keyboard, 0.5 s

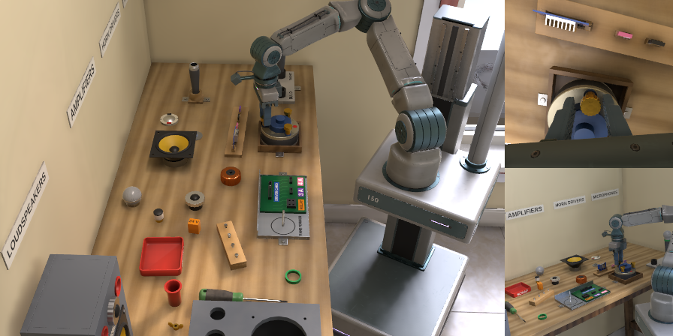R 39 1069 1504, 0 100 0, -23 0 97, 33. Base. Camera 1153, 0 64 76, 100 0 0

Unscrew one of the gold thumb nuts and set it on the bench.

> r1 w1 e43
